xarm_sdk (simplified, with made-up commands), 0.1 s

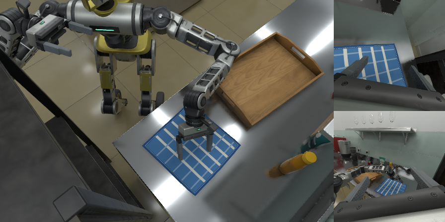R 332 8 432, 23 97 -7, 93 -20 31, 110. L 551 384 109, 67 9 -74, 39 -89 24, 110. Camera 778 296 962, -41 -3 -91, -7 100 0
right.set_servo_cartesian([331.7, 7.5, 431.6, 102.6, -71.3, 154.6])
right.set_gripper_position(850)
left.set_servo_cartesian([550.8, 383.8, 108.6, 162.0, -39.1, 35.2])
left.set_gripper_position(850)

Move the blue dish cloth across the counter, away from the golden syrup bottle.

right.set_servo_cartesian([331.7, 7.6, 431.7, 102.6, -71.3, 154.6])
left.set_servo_cartesian([552.4, 393.1, 90.7, 166.9, -39.6, 34.1])
